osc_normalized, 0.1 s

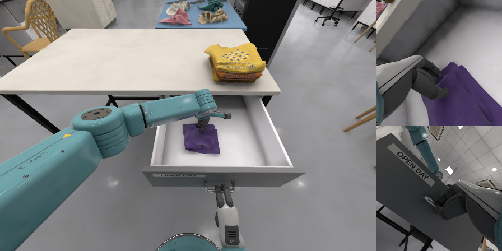R 341 -98 688, 86 0 -50, 50 -1 86, 0, tips 16 41 123, 21 54 125, 4 55 125. L 617 -65 656, -21 0 -98, -98 1 21, 32, tips 16 -23 124, 21 -71 125, 4 -70 125. Base. Head 0 52. Camera 231 0 1169, 62 0 -79, 0 -100 0

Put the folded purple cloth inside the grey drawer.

[0.000, 0.000, 0.000, 0.000, 0.000, 0.000, 1.00, 0.000, 0.000, 0.000, 0.000, 0.000, 0.000, 0.000, 0.000, 0.000, 0.000, 0.000, 0.000, 0.000, 0.000, 0.000, 0.35, 0.000, 0.000, 0.000, 0.000, 0.000, 0.000, 0.000, 0.000, 0.000, 0.000, 0.000, 0.000, 0.000, 0.000]
